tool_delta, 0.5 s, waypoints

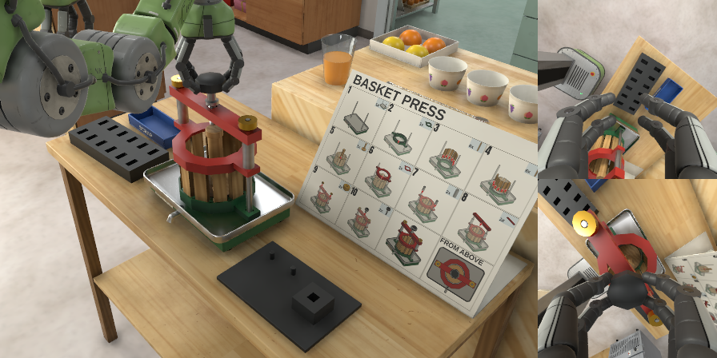R -103 442 923, 0 100 0, 99 0 13, 38, tips 19 -27 145, 18 27 145, -18 27 145, -18 -26 146. L -404 444 1094, 0 100 -1, 26 1 97, 32, tips 18 24 147, 18 -24 146, -18 -24 147, -18 24 147. Base. Camera 728, 0 58 81, 100 -1 0

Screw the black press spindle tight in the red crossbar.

R501499499500500500511t500492500i500507500m500508501r500492501 L500500500500500500499t500500500i500500500m500500500r500500500 B500500500
